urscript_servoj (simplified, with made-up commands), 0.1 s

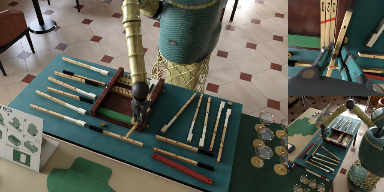R joints 129 -7 28 89 -25 -45 43, 769 89 890, 0 0 -100, 2 100 0, 26. Torso joints 588. Base. Camera 1557 546 2050, -60 -33 -73, -50 86 2
servoj([2.2594, -0.1229, 0.4919, 1.5524, -0.4346, -0.7908, 0.7524])
rq_move(197)
set_torso([0.588])
set_base([0.000, 0.000, 0.0000])

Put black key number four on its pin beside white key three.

rq_move(255)
